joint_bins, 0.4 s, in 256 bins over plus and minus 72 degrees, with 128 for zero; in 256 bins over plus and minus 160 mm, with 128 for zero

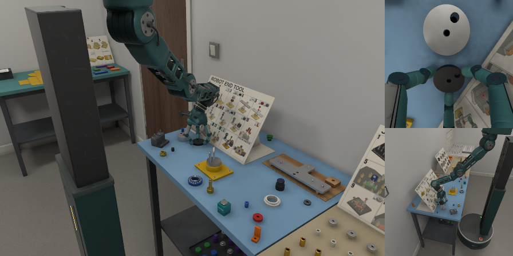R joints -27 39 36 21 -110 32, 445 229 866, 1 0 -100, 100 -7 1, 54, tips 0 -35 153, 30 17 153, -32 19 152. Torso joints 803. Base. Camera -245 -792 1529, 49 76 -44, 84 -55 -2

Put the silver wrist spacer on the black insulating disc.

128 128 129 128 127 128 63 128 137 125 118 122 123 138 122 123 128 128 128 128
